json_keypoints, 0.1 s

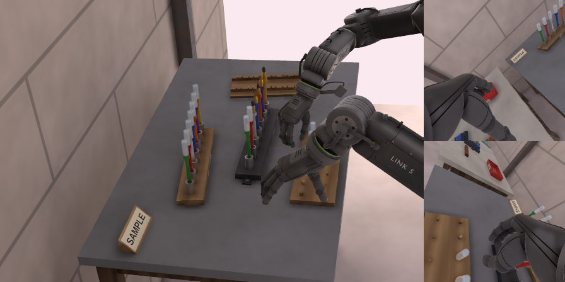R 426 -35 914, 0 1 -100, 63 77 1, 25, tips 13 21 104, 20 58 105, 5 58 105, -8 34 55, -18 32 50. L 363 437 1117, 0 0 -100, -100 0 0, 81, tips 13 10 103, 18 -89 104, 3 -90 105, -11 -90 102, -24 -88 86. Base. Camera 217 1435 1929, 23 -80 -56, -97 -22 -9
{"right": {"points": [425.6, -35.7, 1033.5, 411.9, -52.1, 913.3, 440.2, -17.5, 913.7], "thumb": [12.5, 20.6, 103.9], "index": [19.5, 58.3, 105.0], "middle": [5.4, 57.7, 105.0], "ring": [-8.5, 33.9, 55.3], "little": [-17.6, 32.3, 50.1]}, "left": {"points": [363.6, 437.1, 1237.2, 313.1, 437.0, 1117.3, 413.7, 436.9, 1117.1], "thumb": [12.6, 10.4, 103.3], "index": [17.7, -89.1, 104.2], "middle": [3.4, -89.6, 105.2], "ring": [-10.5, -90.1, 102.1], "little": [-23.6, -87.9, 85.7]}, "base": [0.0, 0.0, 0.000]}

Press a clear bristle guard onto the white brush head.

{"right": {"points": [404.8, -27.8, 999.0, 390.2, -44.6, 879.0, 419.7, -10.6, 879.1], "thumb": [11.9, 20.5, 103.9], "index": [19.6, 58.3, 105.0], "middle": [5.5, 57.7, 105.0], "ring": [-8.5, 34.2, 55.4], "little": [-18.1, 32.4, 49.4]}, "left": {"points": [363.4, 437.1, 1236.9, 313.0, 437.0, 1117.0, 413.6, 437.0, 1116.9]}, "base": [0.0, -0.1, 0.000]}
